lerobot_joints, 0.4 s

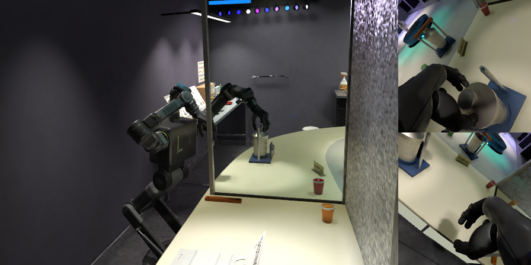R joints 136 55 -81 120 -76 89 -130, 364 -164 223, 0 0 -100, 94 35 0, 28, tips 15 25 125, 24 68 126, 6 68 125, -10 40 66, -21 40 59. L joints -24 137 50 102 109 -58 36, 502 202 188, 1 0 -100, -97 23 -1, 52, tips 15 -13 124, 24 -80 126, 6 -80 126, -9 -39 64, -21 -39 59. Torso joints 233. Base. Camera 1342 -1669 663, -55 80 -23, 83 55 -5
{"right_j1.pos": 135.8, "right_j2.pos": 54.9, "right_j3.pos": -80.6, "right_j4.pos": 120.4, "right_j5.pos": -75.8, "right_j6.pos": 88.8, "right_j7.pos": -129.8, "right_grip.pos": 29, "right_thumb_x.pos": 14.7, "right_thumb_y.pos": 24.7, "right_thumb_z.pos": 124.7, "right_index_x.pos": 23.8, "right_index_y.pos": 67.9, "right_index_z.pos": 125.6, "right_middle_x.pos": 6.1, "right_middle_y.pos": 68.0, "right_middle_z.pos": 125.5, "right_ring_x.pos": -10.2, "right_ring_y.pos": 40.2, "right_ring_z.pos": 65.7, "right_little_x.pos": -21.2, "right_little_y.pos": 39.5, "right_little_z.pos": 59.2, "left_j1.pos": -23.7, "left_j2.pos": 136.7, "left_j3.pos": 49.5, "left_j4.pos": 102.2, "left_j5.pos": 109.3, "left_j6.pos": -58.2, "left_j7.pos": 35.7, "left_grip.pos": 54, "left_thumb_x.pos": 14.9, "left_thumb_y.pos": -13.0, "left_thumb_z.pos": 124.4, "left_index_x.pos": 23.8, "left_index_y.pos": -80.2, "left_index_z.pos": 125.6, "left_middle_x.pos": 6.2, "left_middle_y.pos": -80.4, "left_middle_z.pos": 125.5, "left_ring_x.pos": -9.5, "left_ring_y.pos": -39.2, "left_ring_z.pos": 64.1, "left_little_x.pos": -21.5, "left_little_y.pos": -39.3, "left_little_z.pos": 58.7, "t1.pos": 233.3, "forward.pos": 0.0, "left.pos": 0.0, "turn_left.pos": 0.0}

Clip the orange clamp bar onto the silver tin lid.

{"right_j1.pos": 135.8, "right_j2.pos": 54.9, "right_j3.pos": -80.6, "right_j4.pos": 120.4, "right_j5.pos": -75.8, "right_j6.pos": 88.8, "right_j7.pos": -129.8, "right_grip.pos": 29, "right_thumb_x.pos": 14.6, "right_thumb_y.pos": 24.8, "right_thumb_z.pos": 124.7, "right_index_x.pos": 23.8, "right_index_y.pos": 67.9, "right_index_z.pos": 125.6, "right_middle_x.pos": 6.1, "right_middle_y.pos": 67.6, "right_middle_z.pos": 125.4, "right_ring_x.pos": -10.3, "right_ring_y.pos": 40.2, "right_ring_z.pos": 65.8, "right_little_x.pos": -21.1, "right_little_y.pos": 39.8, "right_little_z.pos": 59.1, "left_j1.pos": -23.3, "left_j2.pos": 137.1, "left_j3.pos": 50.2, "left_j4.pos": 100.9, "left_j5.pos": 110.5, "left_j6.pos": -59.4, "left_j7.pos": 34.8, "left_grip.pos": 55, "left_thumb_x.pos": 14.7, "left_thumb_y.pos": -13.3, "left_thumb_z.pos": 124.4, "left_index_x.pos": 23.7, "left_index_y.pos": -81.1, "left_index_z.pos": 125.6, "left_middle_x.pos": 6.2, "left_middle_y.pos": -80.4, "left_middle_z.pos": 125.5, "left_ring_x.pos": -9.5, "left_ring_y.pos": -40.3, "left_ring_z.pos": 65.2, "left_little_x.pos": -21.4, "left_little_y.pos": -39.1, "left_little_z.pos": 59.8, "t1.pos": 233.3, "forward.pos": 0.0, "left.pos": -0.1, "turn_left.pos": 0.0}
